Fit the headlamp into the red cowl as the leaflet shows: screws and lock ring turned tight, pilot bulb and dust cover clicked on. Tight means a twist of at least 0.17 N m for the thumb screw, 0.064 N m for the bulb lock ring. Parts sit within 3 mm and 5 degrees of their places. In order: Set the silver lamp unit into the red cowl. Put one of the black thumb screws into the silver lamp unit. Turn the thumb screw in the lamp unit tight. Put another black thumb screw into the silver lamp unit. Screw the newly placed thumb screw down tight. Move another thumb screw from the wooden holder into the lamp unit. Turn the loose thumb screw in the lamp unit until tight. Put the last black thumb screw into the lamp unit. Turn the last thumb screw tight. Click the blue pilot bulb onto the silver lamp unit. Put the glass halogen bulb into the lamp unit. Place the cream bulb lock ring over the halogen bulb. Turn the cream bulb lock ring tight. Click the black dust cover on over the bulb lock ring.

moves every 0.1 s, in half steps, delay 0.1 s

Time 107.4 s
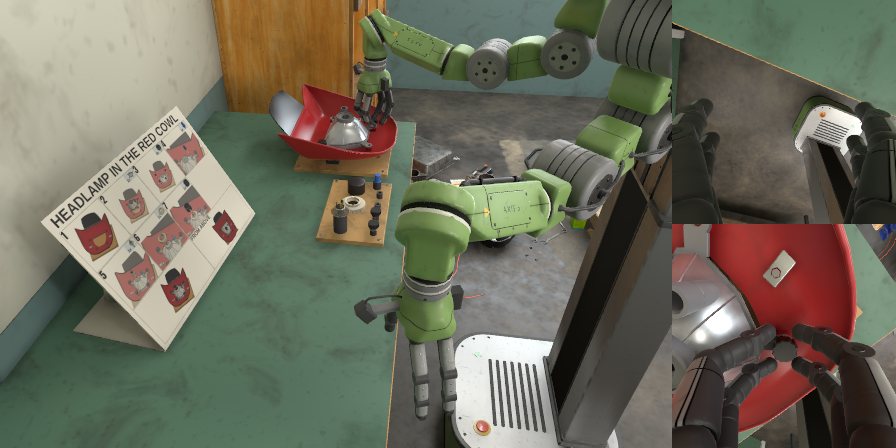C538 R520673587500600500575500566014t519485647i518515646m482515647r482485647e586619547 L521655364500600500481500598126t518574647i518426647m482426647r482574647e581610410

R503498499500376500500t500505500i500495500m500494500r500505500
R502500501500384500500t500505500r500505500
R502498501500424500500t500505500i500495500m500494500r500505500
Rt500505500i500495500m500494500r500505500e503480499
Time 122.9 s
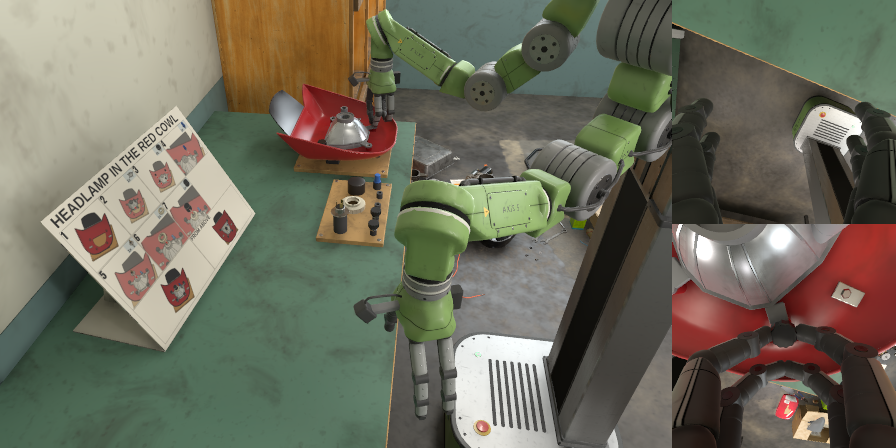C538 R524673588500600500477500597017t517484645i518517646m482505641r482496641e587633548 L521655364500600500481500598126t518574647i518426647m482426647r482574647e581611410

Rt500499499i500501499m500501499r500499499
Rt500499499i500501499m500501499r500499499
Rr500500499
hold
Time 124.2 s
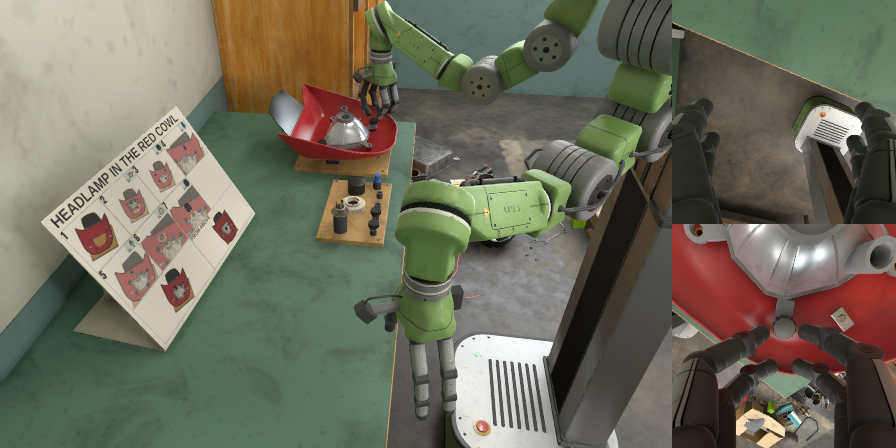C538 R523668590500600500433500574026t518479646i518521646m482516644r482484644e585629549 L522655364500600500481500598126t518574647i518426647m482426647r482574647e581611410

R498510503502470501500
R500518500m500502501
R503520499500498500500
R503514499t500502500i500498500m500499500r500502500
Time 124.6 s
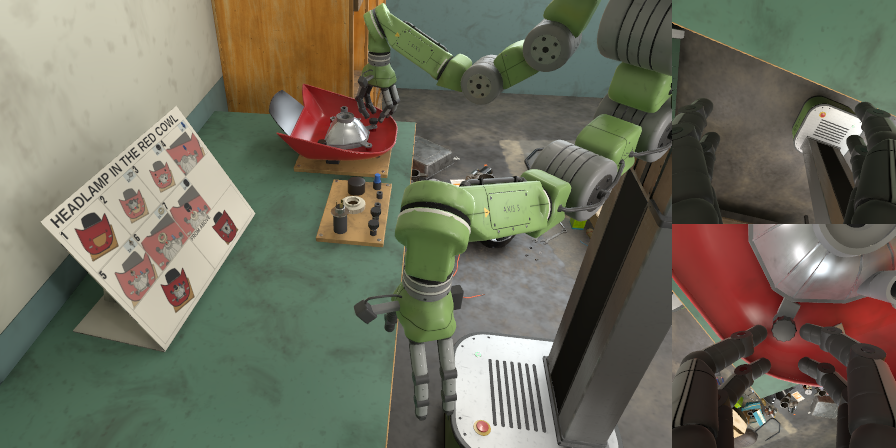C538 R522671590499600500418499557029t518477646i518522646m482522646r482478646e585629550 L521655364500600500481500598126t518574647i518426647m482426647r482574647e581611410

R502508501t500508500i500493500m500493500r500507500
Rt500504500i500498500m500498500r500502500
Rt500513495i500482493m500482493r500518493
R503498499t500529484i500459476m500460476r500540476
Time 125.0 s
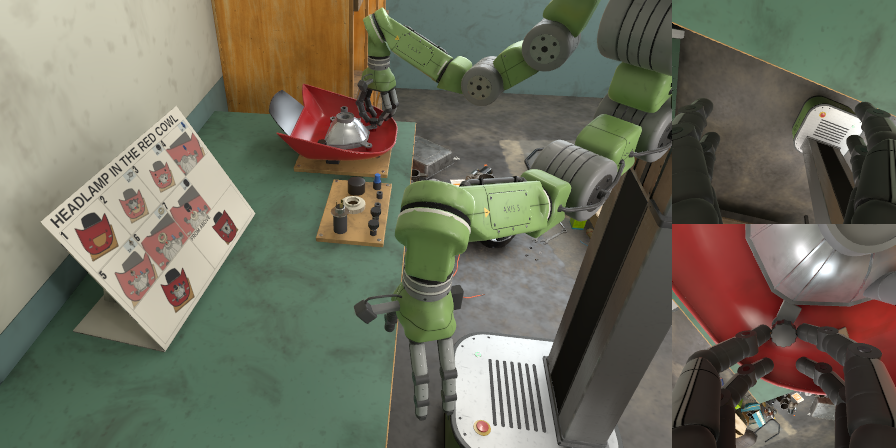C538 R522673591500600500418500557022t518482647i518519646m482519646r482482646e585630549 L521655364500600500481500598126t518574647i518426647m482426647r482574647e581611410

Rt500542469i500445452m500447454r500552453
Rt500542468i500445449m500457460r500542460
Rt500543468i500444449m500457461r500543460
R503496499500504500500
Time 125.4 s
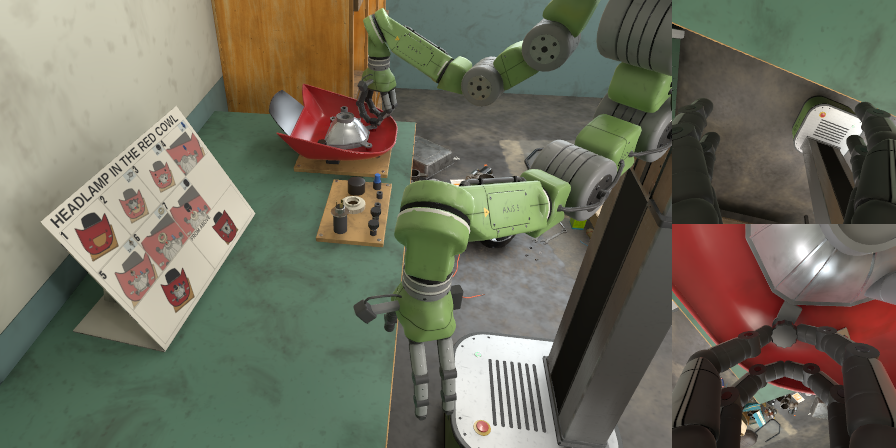C538 R523673590500600500418500557017t518485645i518517645m482504640r482496640e585630549 L521655364500600500481500598126t518574647i518426647m482426647r482574647e581611410

R504496498500524500500
R507496497500540500500
R507496497500532500500
hold
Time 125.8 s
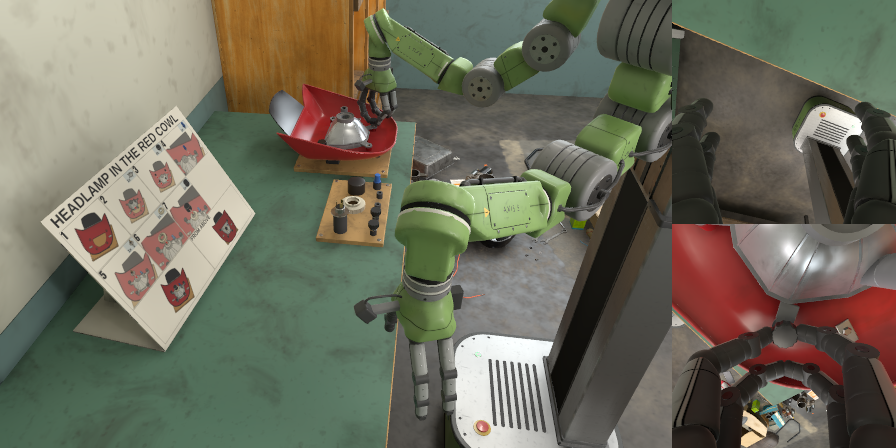C538 R523673590500600500429500570017t517485645i518517645m482504640r482496640e585631549 L521655364500600500481500598126t518574647i518426647m482426647r482574647e581611410

hold
R502496501499502502500
hold
hold
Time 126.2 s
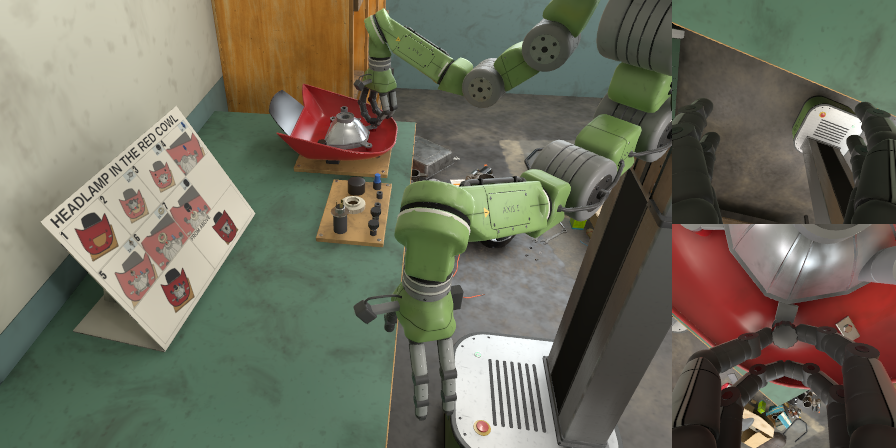C538 R523673590500600500430500572016t516485645i518517645m482504640r482496640e586631549 L521655364500600500481500598126t518574647i518426647m482426647r482574647e581611410

R503494502500504500500t502534479i499452466m500465472r500535472
R504488505t501513495i500480493m500486493r500514493
R504462505500494500500t500499500i500500501m500500501r500501500
R503432499500478500500t500499500i500501500m500501500r500499500
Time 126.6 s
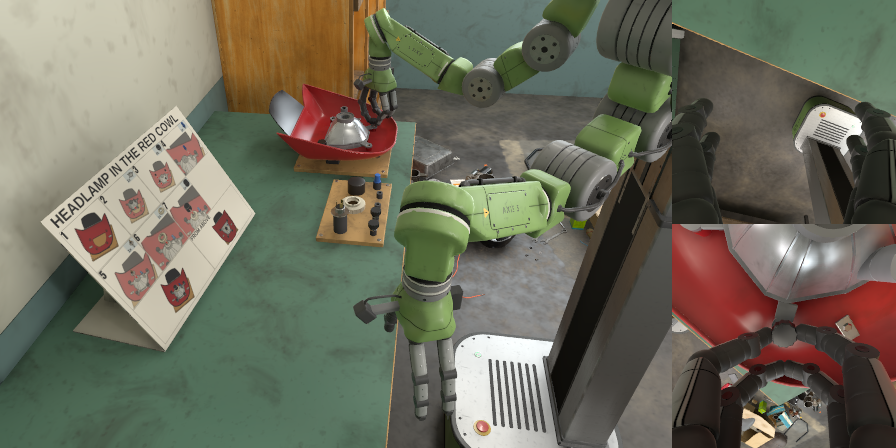C538 R523672590500600500431500572018t516484645i518518646m482505641r482495641e586631549 L521656364500600500481500598126t518574647i518426647m482426647r482574647e581611410

R501416479500450500500t500498499i500501499m500501499r500499499
R500424458498424499500t501496501m500508502r500492502
R498442428498404499500i500503501m500510504r500490504
R493470397498392499500t502497502m500511504r500489504
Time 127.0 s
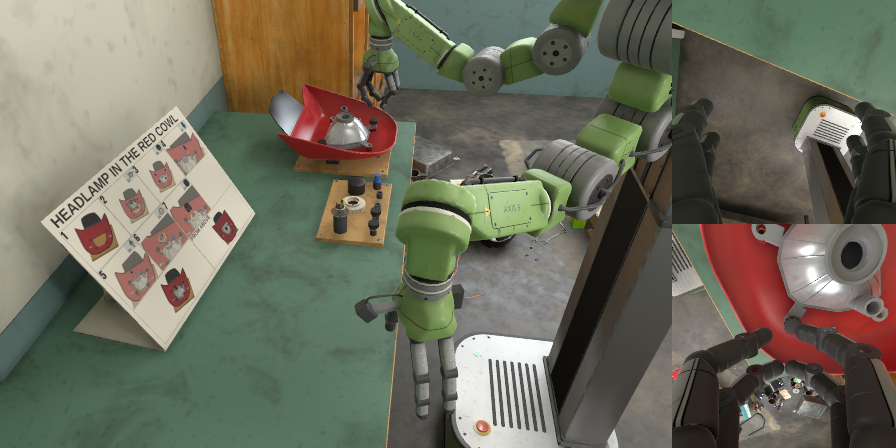C538 R523656585499600500408499539021t517482645i518519645m482510642r482490642e584624548 L522655364500600500481500598126t518574647i518426647m482426647r482574647e581611410

R491492374501386498500i500502501m500508503r500492503
R490498369500384500500
R493500368498384499500m500503501r500497501
R493500371498386499500
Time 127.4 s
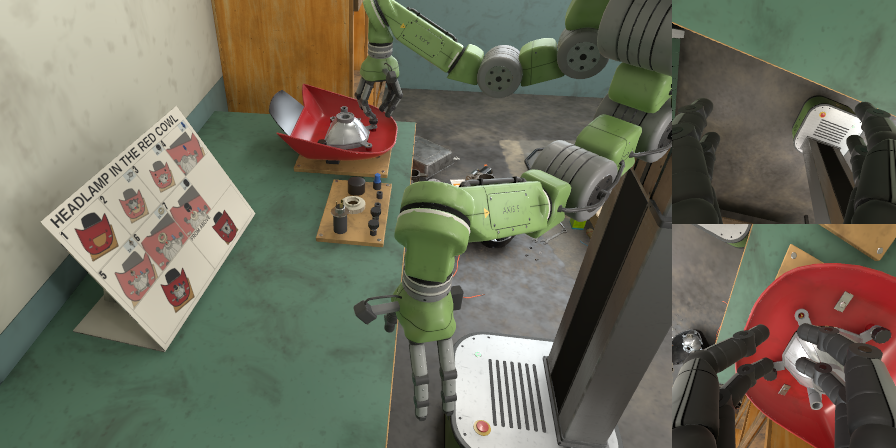C538 R520654559500600501409500459025t518479647i518520646m482519646r482481646e589619537 L521656364500600500481500598126t518574647i518426647m482426647r482574647e581611410

R493500371498386499500
R492500370498386499500r500499500
R492500370498386499500
R493500371497386501500
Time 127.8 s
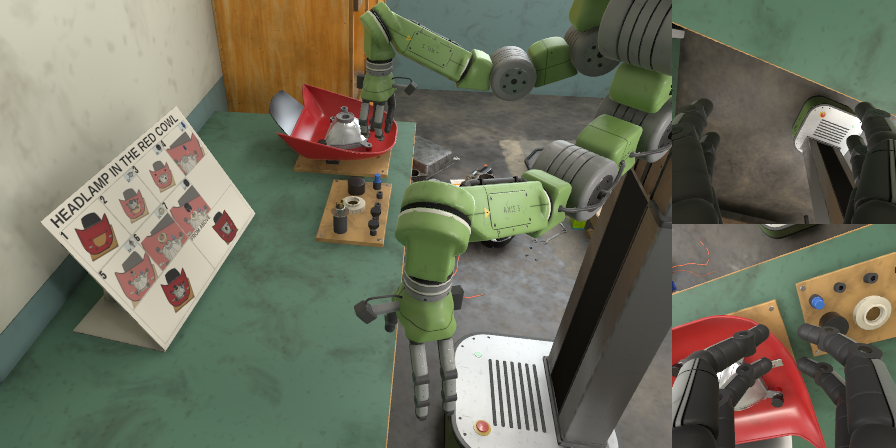C538 R518655532500600501468501405025t518479647i518521646m482520646r482480646e591617528 L522655364500600500481500598126t518574647i518426647m482426647r482574647e581611410

R492500373497386501500
R492498373497386501500
R492504373498386499500
R493514375497386501500
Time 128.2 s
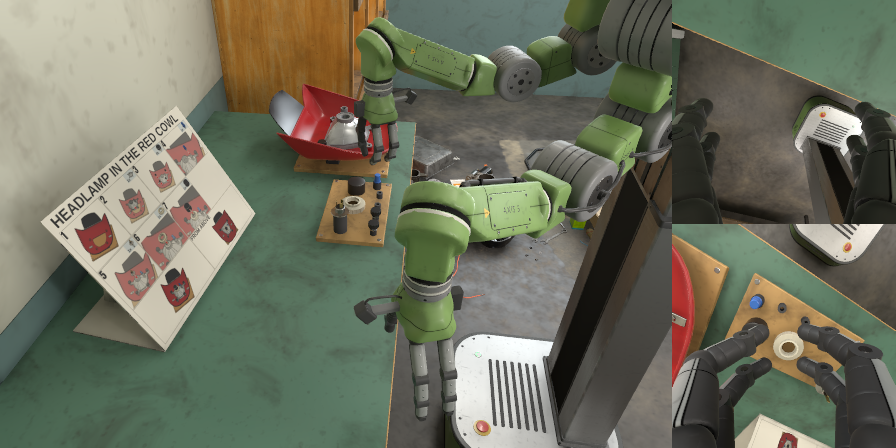C538 R516655505500600501547500412025t518479647i518521646m482520646r482479646e589614520 L521656364500600500481500598126t518574647i518426647m482426647r482574647e581611410

R494538400497392501500
R497568441497402501500
R500578477497426501500
R502566497498454503500
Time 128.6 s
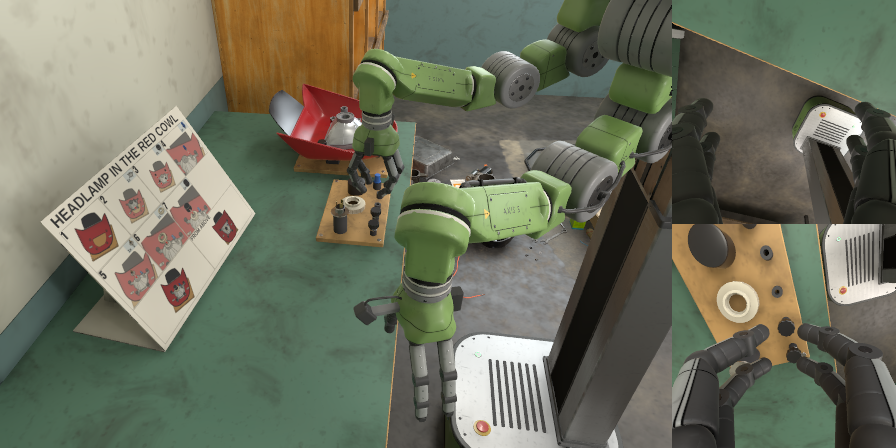C538 R515665487501600501595499468025t518479647i518521646m482520646r482479646e586614513 L521656364500600500481500598126t518574647i518426647m482426647r482574647e581611410

R501542506498476503500
hold
hold
R502500501
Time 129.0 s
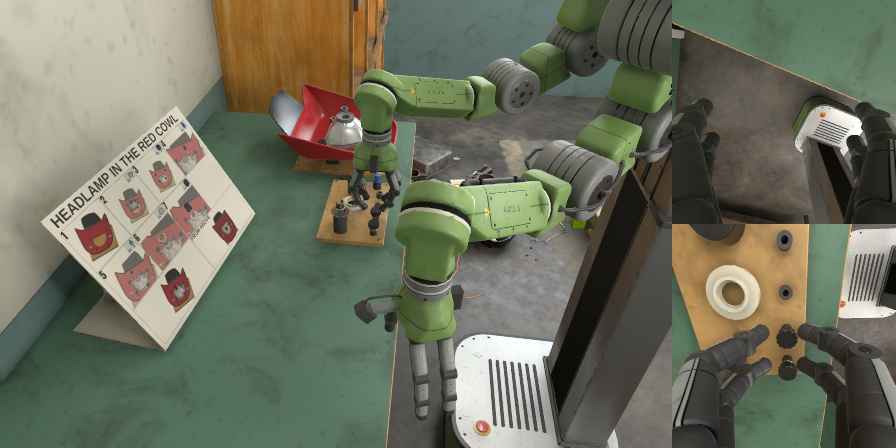C538 R515672487500600500599500483025t518479647i518521646m482520646r482479646e587618513 L522655364500600500481500598126t518574647i518426647m482426647r482574647e581611410

hold
R504508500
R508522503500500500500
R508532503
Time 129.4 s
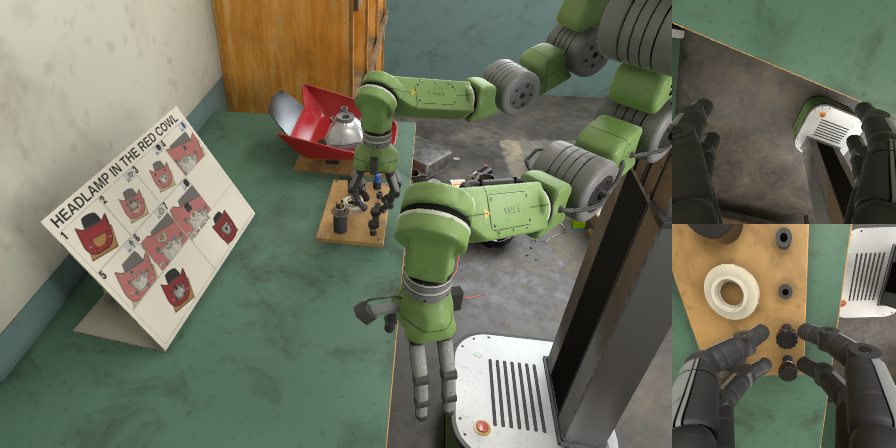C538 R515674487500600500598500483025t518479647i518521646m482520646r482479646e587618513 L521656364500600500481500598126t518574647i518426647m482426647r482574647e581611410

R506530501
R503518499
hold
hold
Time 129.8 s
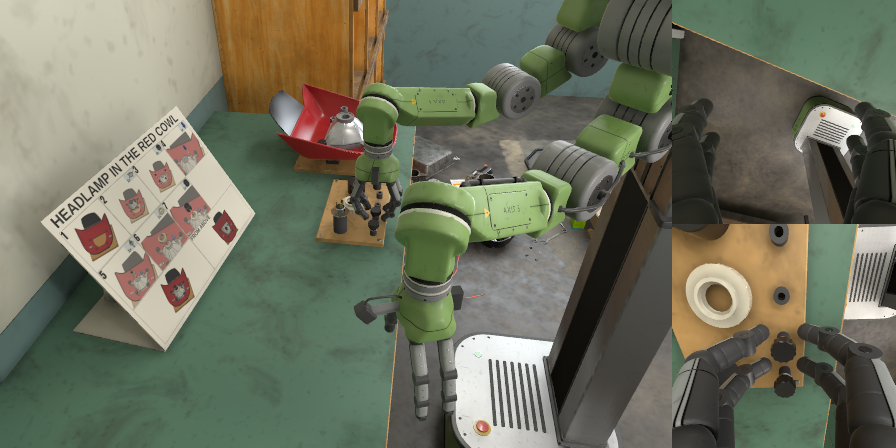C538 R515679487500600500599500483025t518479647i518521646m482520646r482479646e588621514 L521656364500600500481500598126t518574647i518426647m482426647r482574647e581611410

hold
Rt500505500i500495500m500495500r500505500
hold
Rt500505500
Rt500505500i500495500m500495500r500505500
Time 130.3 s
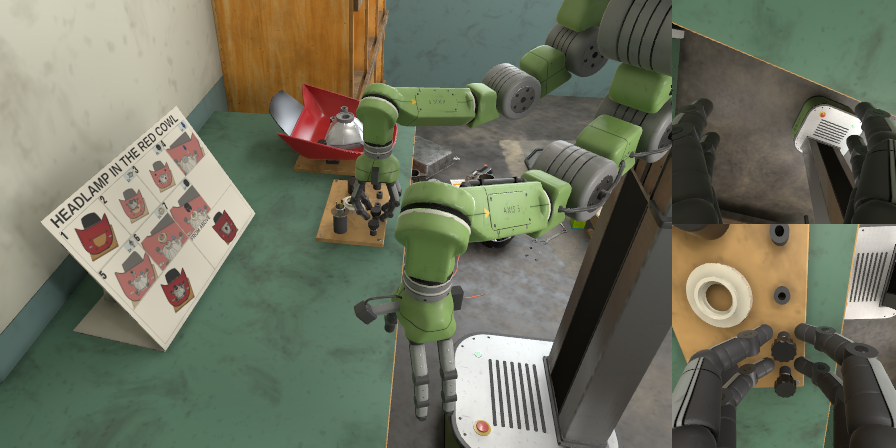C538 R515679487500600500599500483018t518483647i518517647m482517646r482483646e588621513 L521656364500600500481500598126t518574647i518426647m482426647r482574647e581611410

Rt500505500i500495500m500495500r500505500
Rt500505500i500495500m500495500
Rt500505500i500495500m500495500r500505500
Rt500505500i500495500m500495500r500505500
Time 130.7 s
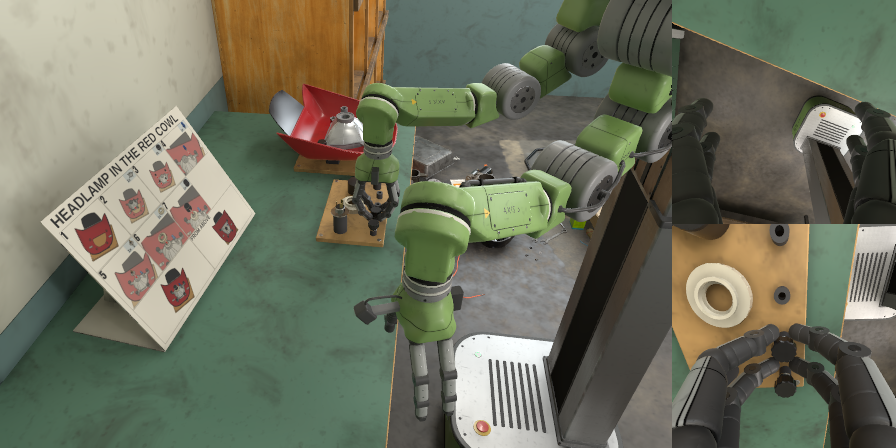C538 R515679487500600500599500483007t518489647i518512647m482512647r482488646e588621513 L521656364500600500481500598126t518574647i518426647m482426647r482574647e581611410

Rt500505500i500495500m500495500r500505500
Rt500504500i500495500m500495500r500505500
Rt500501500i500499500m500499500r500501500
Rt500508496i500489495m500489495r500511495
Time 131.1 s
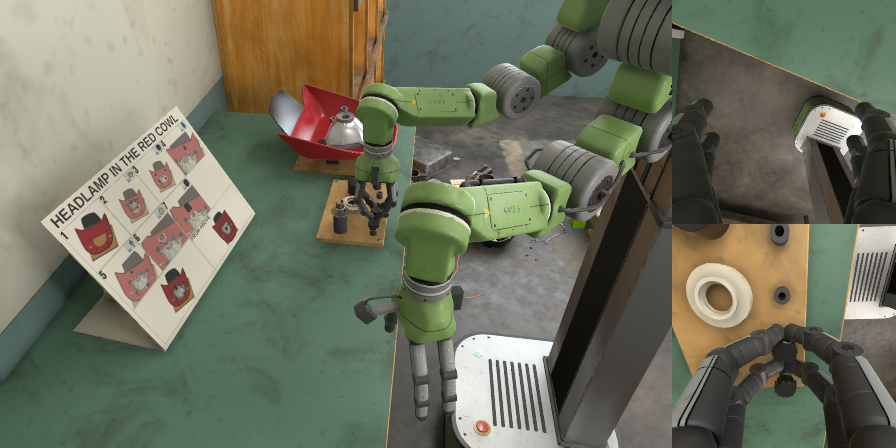C538 R515679487500600500599500483000t518494647i518508647m482507647r482493647e588621513 L521656364500600500481500598126t518574647i518426647m482426647r482574647e581611410

Rt500515492i500480489m500480489r500520489
Rt500518490i500475485m500475485r500525486
Rt500517491i500476486m500476486r500523487
hold
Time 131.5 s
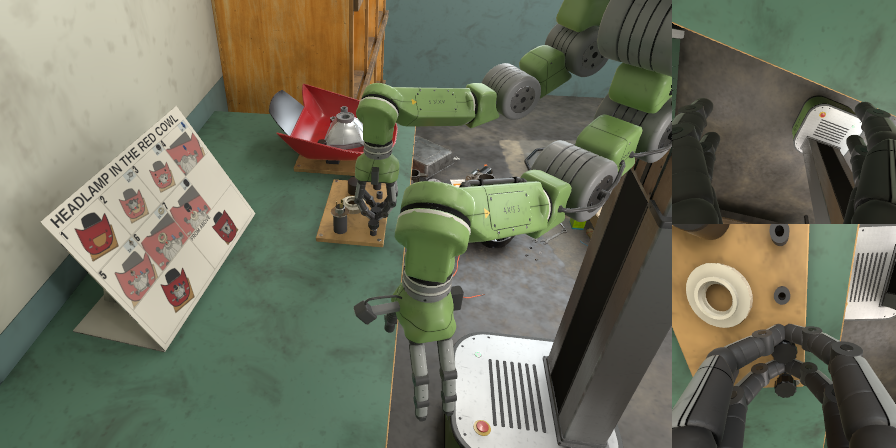C538 R515679487500600500599500483000t519496646i518506646m482505646r482495646e588621513 L521656364500600500481500598126t518574647i518426647m482426647r482574647e581611410

Ri500476487m500477487
hold
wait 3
R502498504
hold
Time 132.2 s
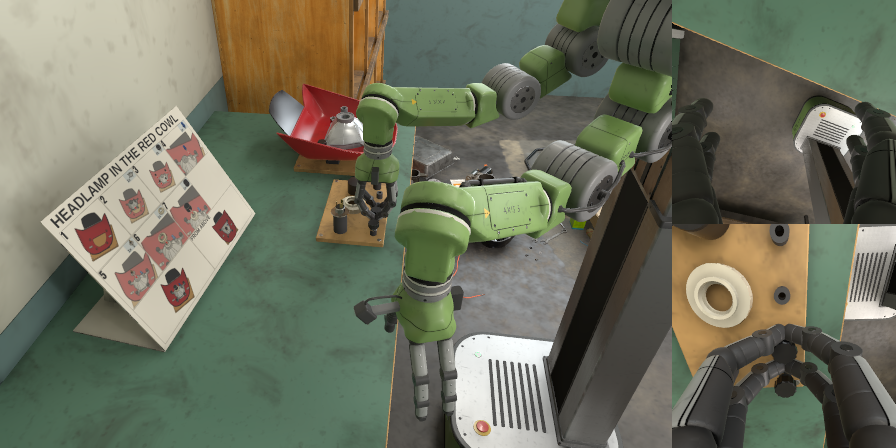C538 R515679487500600500599500483000t519496646i518506646m482505646r482495646e588621513 L521656364500600500481500598126t518574647i518426647m482426647r482574647e581611410

hold
R502494501500498500500
R502470501500496500500
R501440506500488500500
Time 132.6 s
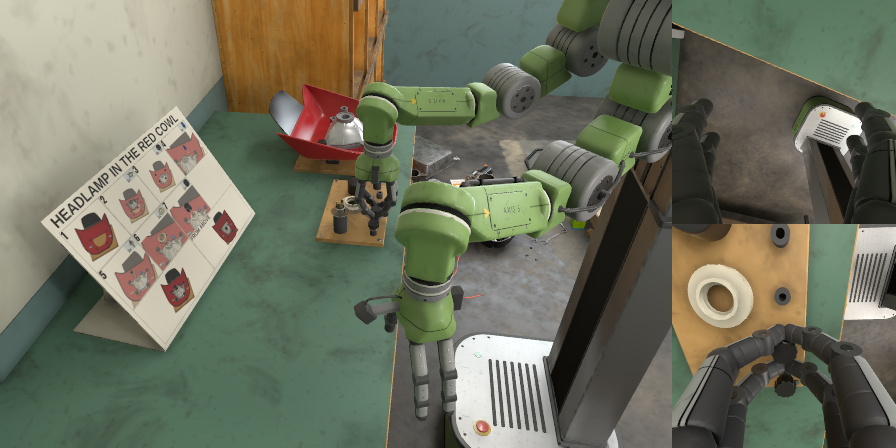C538 R515678487500600500599500484000t519496646i518506646m482505646r482495646e588621514 L521656364500600500481500598126t518574647i518426647m482426647r482574647e581611410

R503414525500466500500
R502404550500440500500
R503426586500426500500
R502456614500422500500
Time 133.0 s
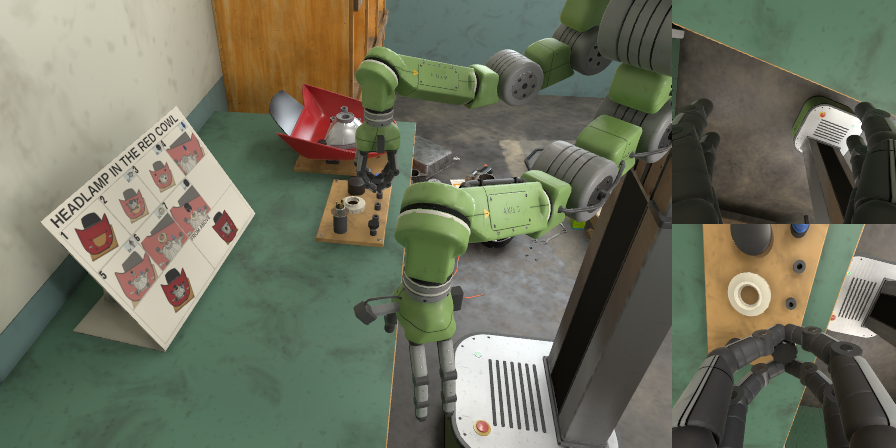C538 R515661493499600500599501513000t519496646i518506646m482505646r482495646e588614515 L521656364500600500481500598126t518574647i518426647m482426647r482574647e581611410

R503482631501422498500
R501494635501422498500
R501500635503422499500e503490537
R499500634502422501500e498498537
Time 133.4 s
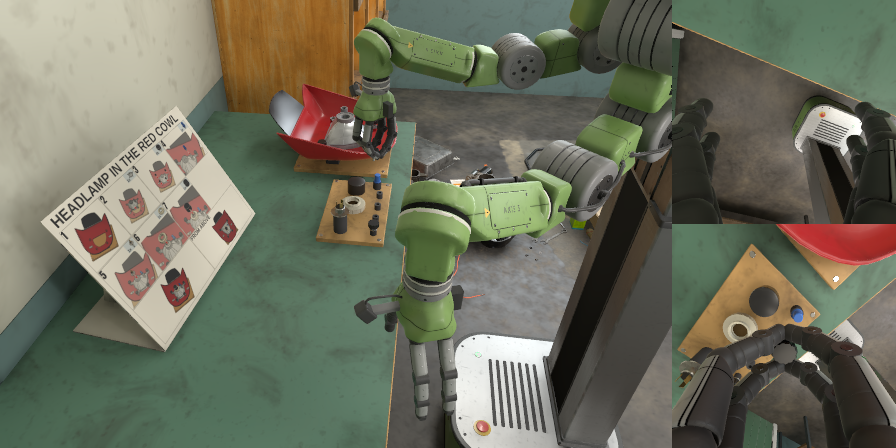C538 R515658520500600499577501563000t519496646i518506646m482505646r482495646e591608523 L522655364500600500481500598126t518574647i518426647m482426647r482574647e581611410

R500500632502422501500e491502537
R501500630502424501500e488496538
R503506620503430499500e488494535
R503514601502440501500
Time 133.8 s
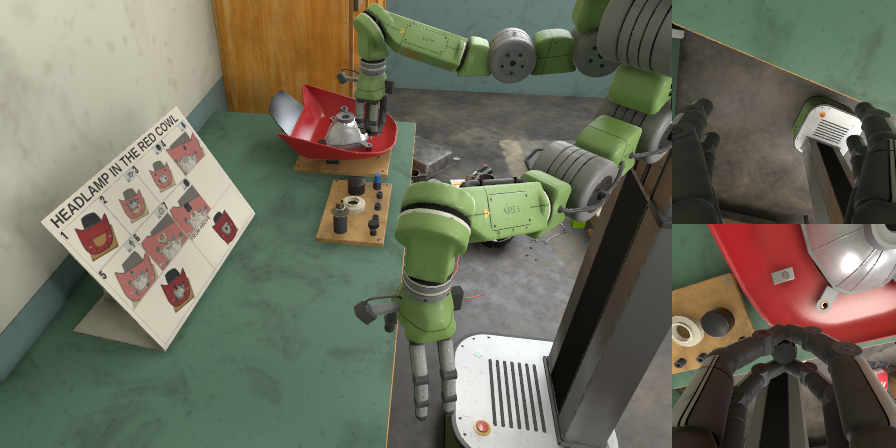C538 R515658547500600499533501594000t519496646i518506646m482505646r482495646e591608531 L521655364500600500481500598126t518574647i518426647m482426647r482574647e581611410

R502528569502458501500
R502534539502474501500
R502522515
R502508504
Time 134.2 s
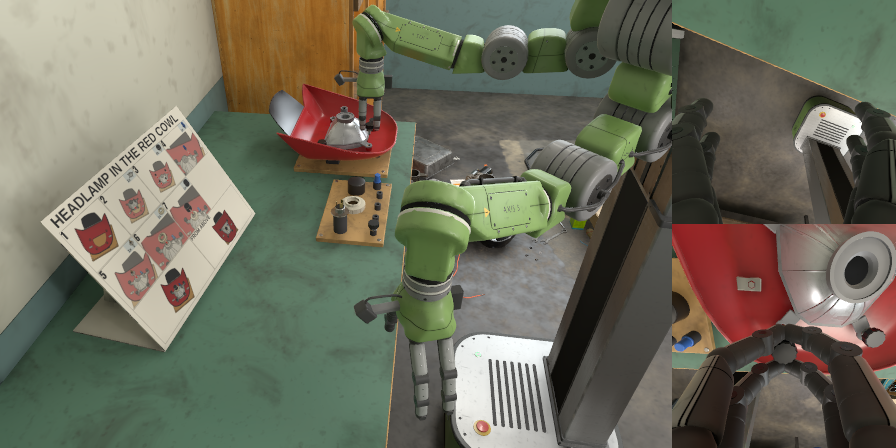C538 R515663559500600500507500600000t519496646i518506646m482505646r482495646e589608536 L521655364500600500481500598126t518574647i518426647m482426647r482574647e581611410

R502500501500500500500
hold
hold
R501516498502478501500
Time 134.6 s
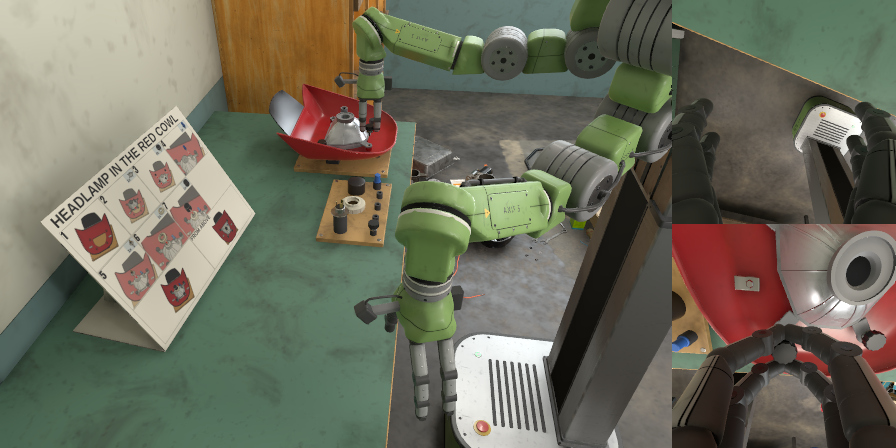C538 R516664560500600500506500600000t519496646i518506646m482505646r482495646e589608536 L522655364500600500481500598126t518574647i518426647m482426647r482574647e581611410

R500534496502456501500
R502542497500450500500e501506498
R501534498500456500500
R502520501500472500500
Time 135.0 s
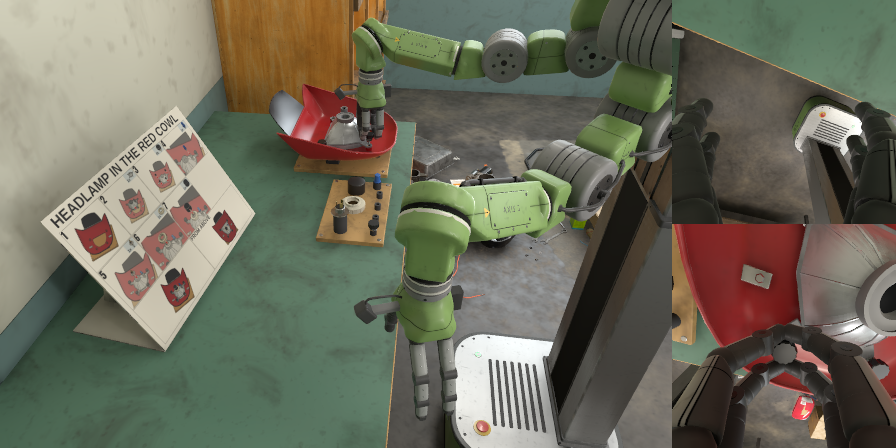C538 R515670559500600500479500598000t519496646i518506646m482505646r482495646e589610536 L521655364500600500481500598126t518574647i518426647m482426647r482574647e581610410

hold
Rt500514493i500479489m500480489r500519490
Rt500511495i500483492m500483492r500516492
R502498501499508502500
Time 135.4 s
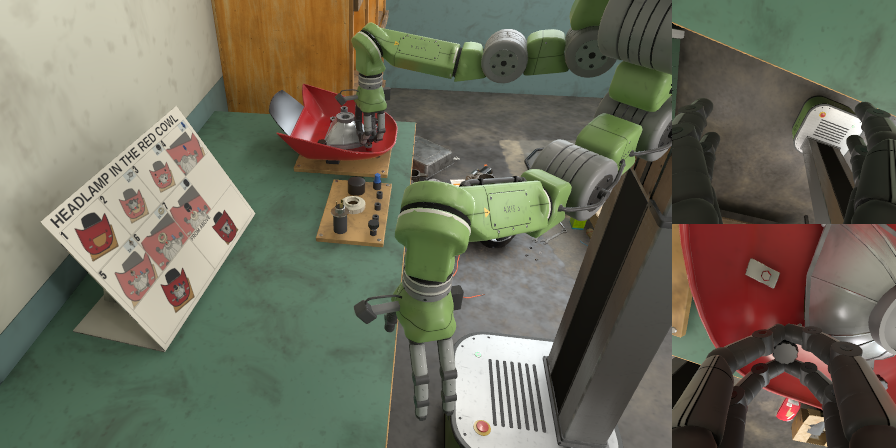C538 R515672559500600500471500596000t519496646i518506646m482505646r482495646e589610536 L521655364500600500481500598126t518574647i518426647m482426647r482574647e581610410

R502498501499550502500
R502498501499596502500
R501498503500620500500t500512493i500481490m500482490r500517491
R501500503500624500500t500514493i500479489m500480489r500520490
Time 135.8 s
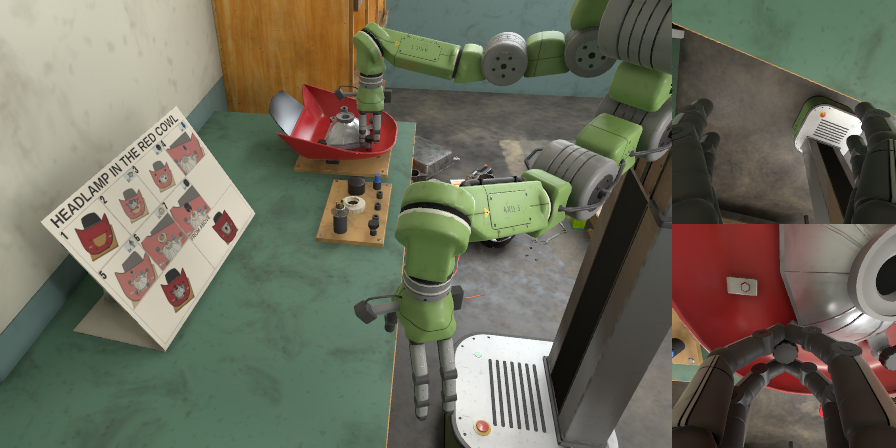C538 R515672559499600500515500599000t519496646i518506646m482505646r482495646e589611536 L521655364500600500481500598126t518574647i518426647m482426647r482574647e581610410

R502500504500626500500t500516491i500477487m500478487r500522488
R503500502500626500500i500476486m500477486r500523487
R502500504500626500500
R502498504499626502500
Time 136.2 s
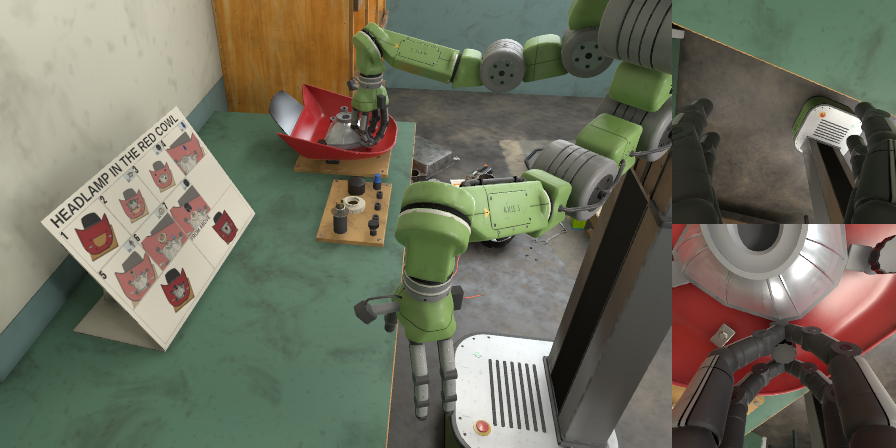C538 R515672559500600500586500550000t519496646i518506646m482505646r482495646e589615536 L521656364500600500481500598126t518574647i518426647m482426647r482574647e581610410

R503498502499626502500
R503498502500624500500
R503498502500626500500
R503500502500626500500
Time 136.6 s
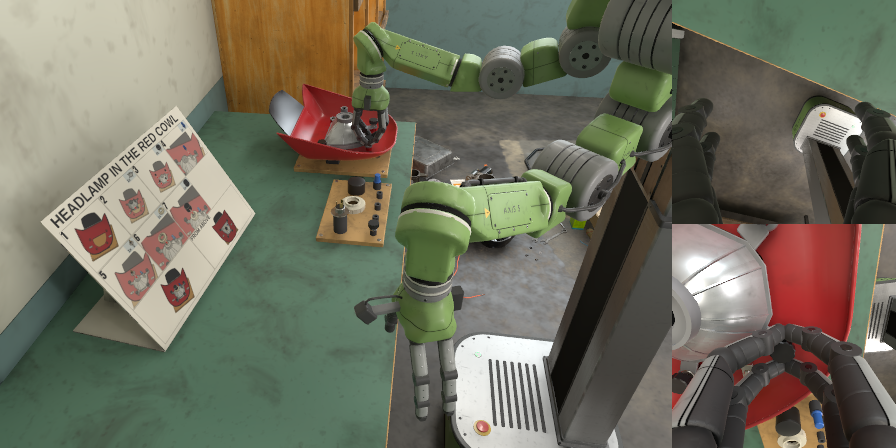C538 R516672559499600500593501464000t519496646i518506646m482505646r482495646e589619536 L522656364500600500481500598126t518574647i518426647m482426647r482574647e581610410

R506500501498626499500
R505500503497624501500e499510502
R503500502499626502500
R506500501500626500500
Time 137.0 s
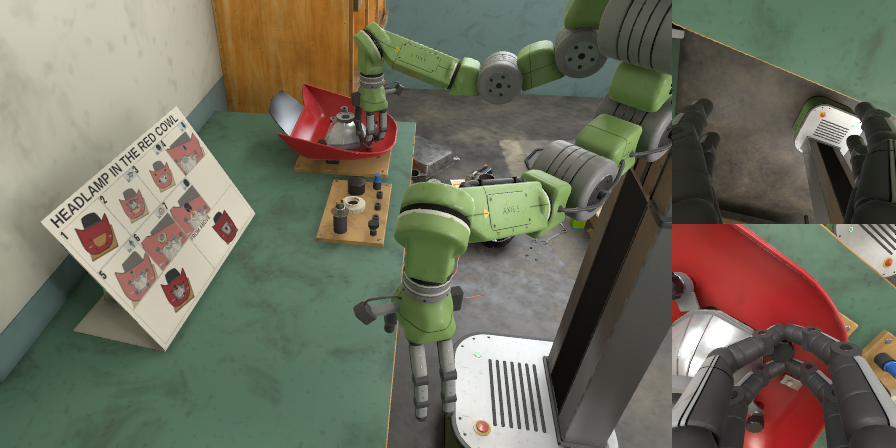C538 R516672559499600500531500405000t519496646i518506646m482505646r482496646e589623536 L521656364500600500481500598126t518574647i518426647m482426647r482574647e581610410

R506500501498626499500
R504500500498626499500
R506500499498626499500
R506500499498626499500
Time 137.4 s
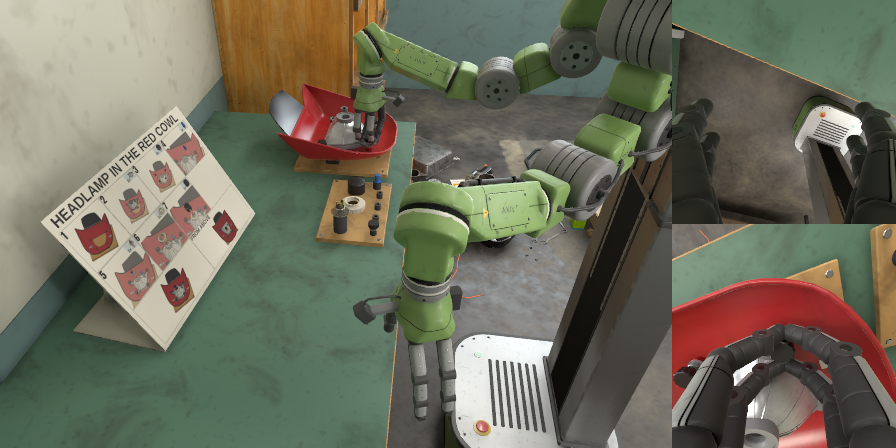C538 R515672559499600500445500417000t519496646i518506646m482506646r482496646e588626536 L521656364500600500481500598126t518574647i518426647m482426647r482574647e581610410

R506500499497626501500
R504500498500626500500
R502502497498626499500
R500500496497626501500
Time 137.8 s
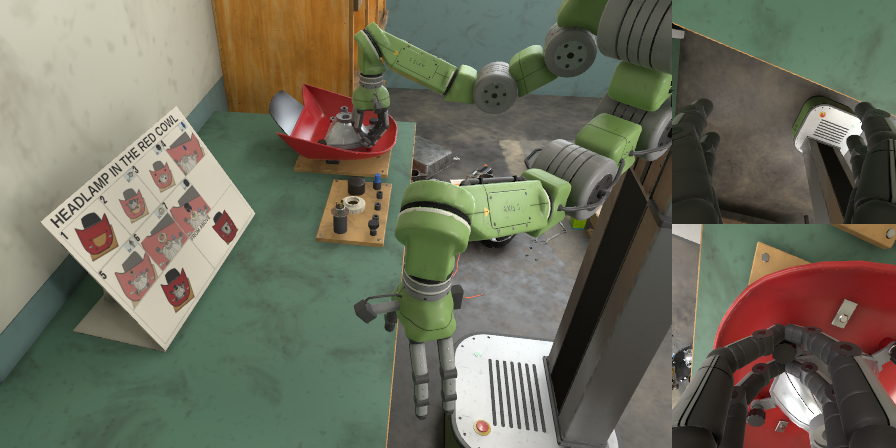C538 R515672559499600501400499491000t519496646i518506646m482506646r482495646e587629536 L521655364500600500481500598126t518574647i518426647m482426647r482574647e581610410

R501500498497626501500
R501500498498616499500i500477487m500477487r500522488
R502500497500576500500t500510494i500484491m500484491r500515492
R502500497500530500500t500498499i500498498m500498498r500501498
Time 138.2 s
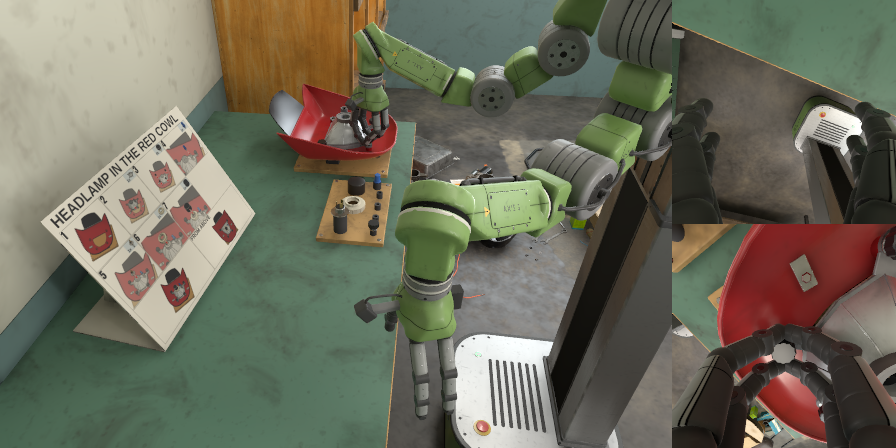C538 R515672559500600500427500569000t519496646i518506646m482506646r482495646e586631537 L522655364500600500481500598126t518574647i518426647m482426647r482574647e581610410

Rt500490500i500508500m500508500r500491500
Rt500490501i500509501m500509501r500490501
Rr500491501
Rm500505501r500495501
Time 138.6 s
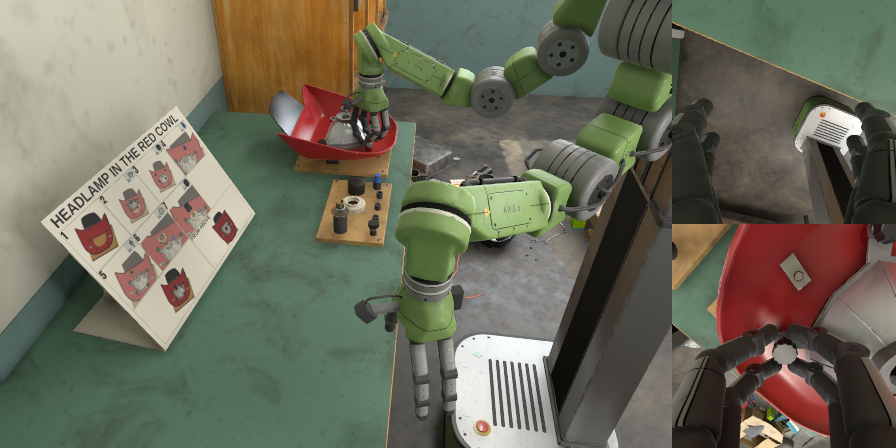C538 R515672559500600500431500573010t519487646i518512646m482512646r482488646e586631537 L522655364500600500481500598126t518574647i518426647m482426647r482574647e581610410

Rm500502500
R502498501500492500500
R503496502500450500500
R505494503500404500500
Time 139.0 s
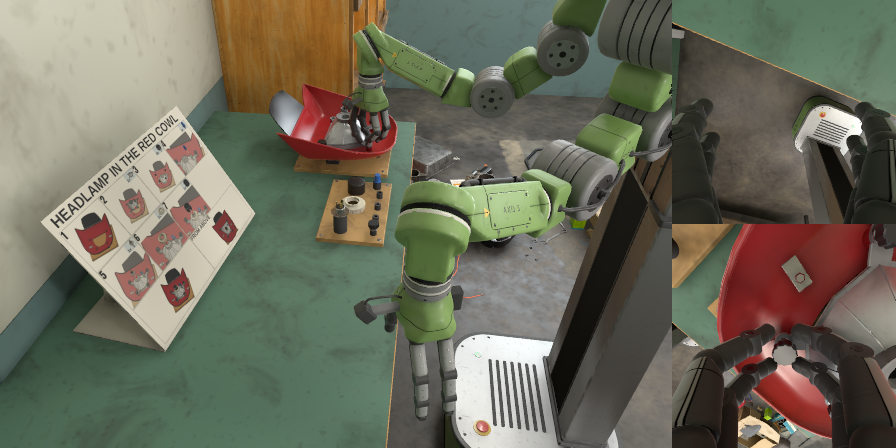C538 R515672559500600500427500569014t519485647i518515647m482515647r482485646e586631537 L521655364500600500481500598126t518574647i518426647m482426647r482574647e581610410

R505496503500380500500
R503498502500376500500
R502498501502374501500
R502500501502374501500
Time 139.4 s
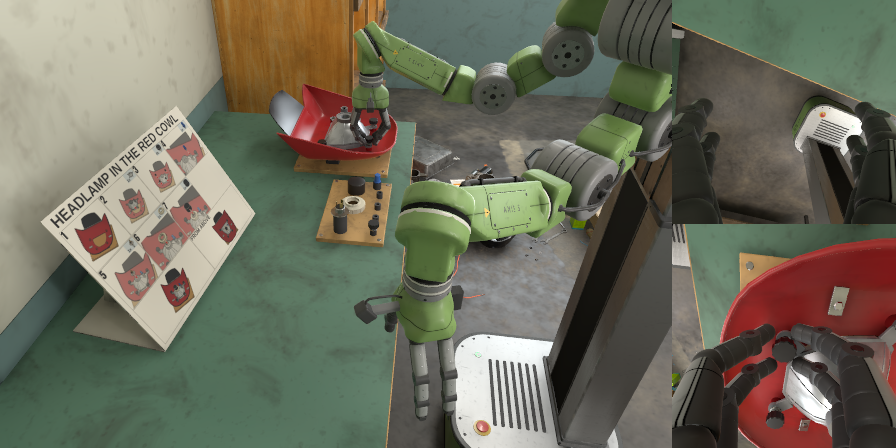C538 R515672559500600500400500492014t519485647i518515647m482515647r482485646e587629537 L522655364500600500481500598126t518574647i518426647m482426647r482574647e581610410

R502500501500374500500
R503500502500376500500
R502498501500376500500
R503498499502374501500
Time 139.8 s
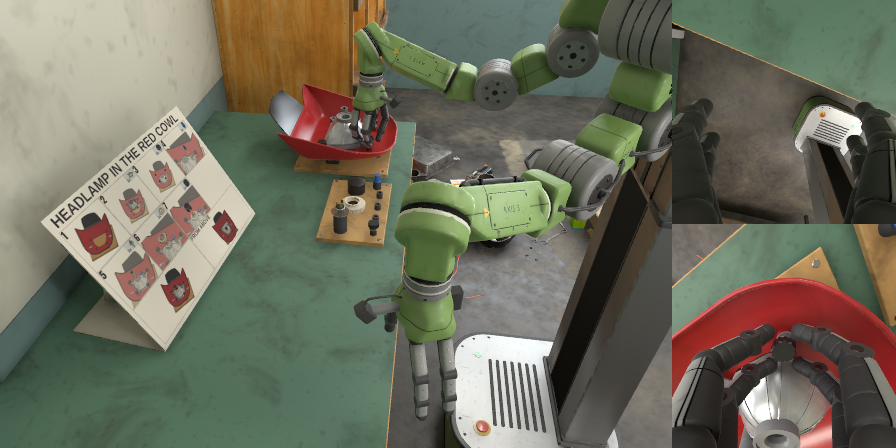C538 R515672559499600500444499417014t519485647i518515647m482515647r482485646e587627536 L521655364500600500481500598126t518574647i518426647m482426647r482574647e581610410

R502498501502374501500
R503500499500374500500
R502498501500374500500
R502498501502374501500
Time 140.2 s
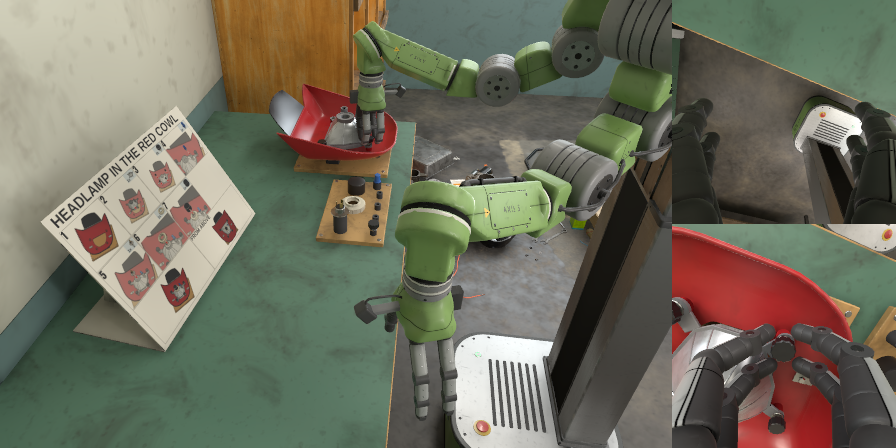C538 R515672559500600499530500405014t519485647i518515647m482515647r482485646e588624536 L522655364500600500481500598126t518574647i518426647m482426647r482574647e581610410

R503498502502376501500
R503500499502376501500
R503500499500374500500
R502498501502374501500
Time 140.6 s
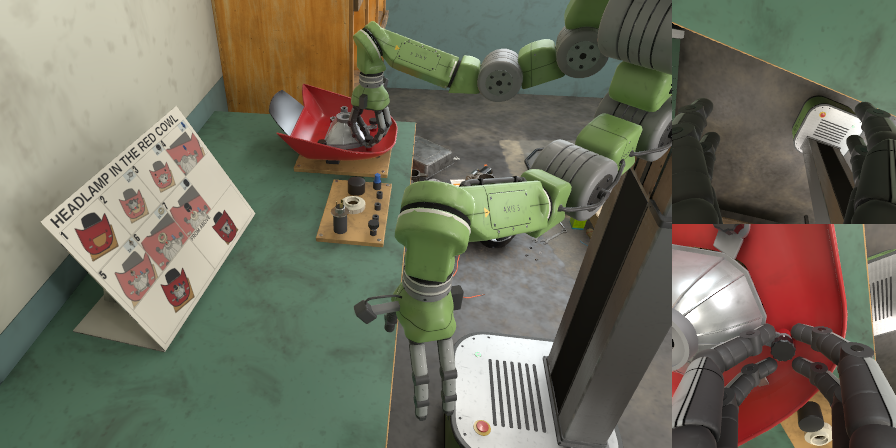C538 R515672559499600500593501464014t519485647i518515647m482515647r482485646e589621536 L521655364500600500481500598126t518574647i518426647m482426647r482574647e581610410

R502498501502374501500
R502500501502374501500
R502500501500374500500
R504500500500376500500
